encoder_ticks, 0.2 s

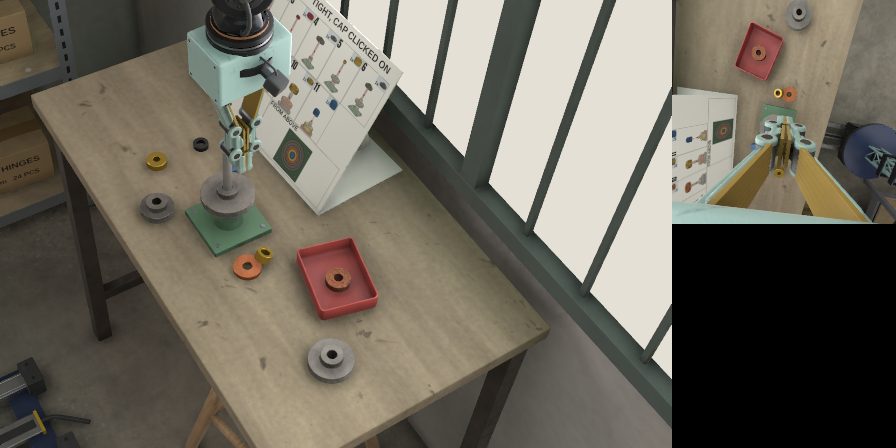R joints 22 41 88 0 51 -116, 823 -320 235, 0 -1 -100, -100 -7 0, 0. Torso joints 161. Camera 309 -1226 1379, 39 49 -78, 84 -54 7
2297,2512,3047,2044,2631,732,0,161

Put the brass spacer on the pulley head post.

2296,2520,3038,2040,2634,860,39,161
